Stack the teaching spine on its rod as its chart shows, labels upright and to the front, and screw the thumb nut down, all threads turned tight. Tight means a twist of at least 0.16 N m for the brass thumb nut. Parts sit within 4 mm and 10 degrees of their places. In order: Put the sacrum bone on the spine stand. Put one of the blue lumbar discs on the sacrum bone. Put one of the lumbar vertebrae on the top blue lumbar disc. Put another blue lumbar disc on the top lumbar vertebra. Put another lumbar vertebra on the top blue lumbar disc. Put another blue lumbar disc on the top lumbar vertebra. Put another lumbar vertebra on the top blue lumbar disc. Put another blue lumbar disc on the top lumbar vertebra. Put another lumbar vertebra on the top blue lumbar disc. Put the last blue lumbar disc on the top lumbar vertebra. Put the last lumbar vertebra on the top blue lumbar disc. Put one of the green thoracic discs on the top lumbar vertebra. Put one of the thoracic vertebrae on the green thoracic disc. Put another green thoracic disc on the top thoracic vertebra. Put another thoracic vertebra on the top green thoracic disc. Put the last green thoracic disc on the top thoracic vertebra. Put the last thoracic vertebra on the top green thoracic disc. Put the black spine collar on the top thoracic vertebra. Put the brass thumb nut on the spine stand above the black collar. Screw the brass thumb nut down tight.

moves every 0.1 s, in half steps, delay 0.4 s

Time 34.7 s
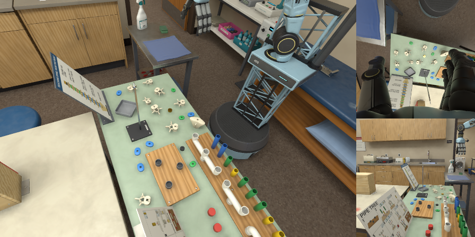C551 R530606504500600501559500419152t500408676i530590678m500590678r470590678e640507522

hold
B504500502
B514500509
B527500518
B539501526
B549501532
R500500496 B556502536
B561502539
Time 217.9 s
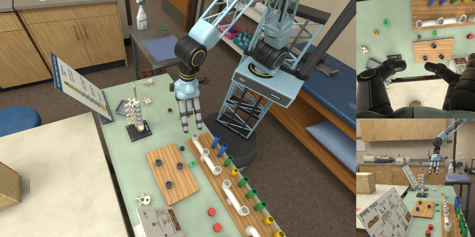C551 R519652379501600499532499405042t500466658i530625657m500531660r470624657e591516437

R542558391494492499500e490542428
R543558389494492499500e492548424
R545558388496490500500e489552427
R542560391496490500500e490554428
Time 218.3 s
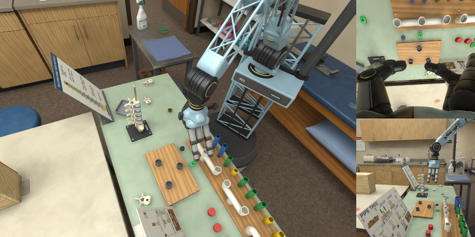C551 R529664355502600498537498407042t500466658i530625657m500531660r470624657e586524422

R542560391494492499500
R543560392494492499500
R541560393494492499500
R540560392494492499500
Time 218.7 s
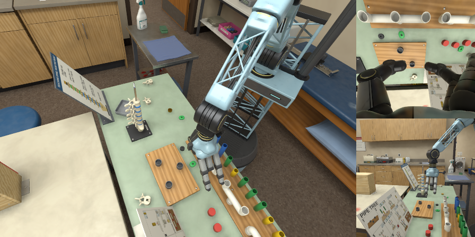C551 R539679327503600496544495410041t500466658i530625657m500531660r470624657e584536405

R542562391496494500500
R541564393496494500500
R537562398496494500500
R532556409496494500500
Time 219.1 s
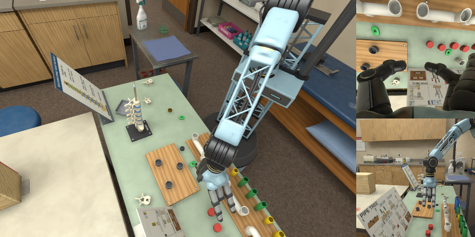C551 R548692304505600494549493413041t500466658i530625657m500531660r470624657e583551389

R530552420496496500500
R524546430496498500500
R519542440496498500500
R514538455
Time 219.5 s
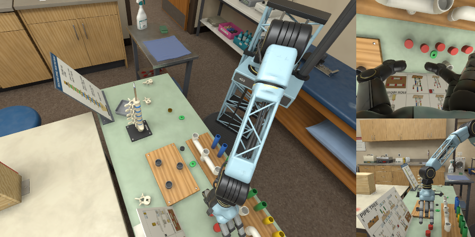C551 R557705281505600493553491415042t500466658i530625657m500531660r470624657e585570375

R510530470
R502516485
R500504496
hold
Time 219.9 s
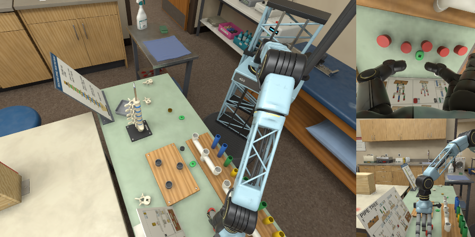C551 R562714269506600492554490416042t500466658i530625657m500531660r470624657e588584366

hold
R497516499495500496500
R494532499491500494500
R493540497491502494500
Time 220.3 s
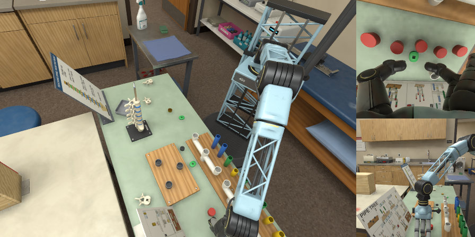C551 R563717266505599492554490416042t500466658i530625657m500531660r470624657e588587365

R496540498493502497500
R499534498
R498526501
R498518501
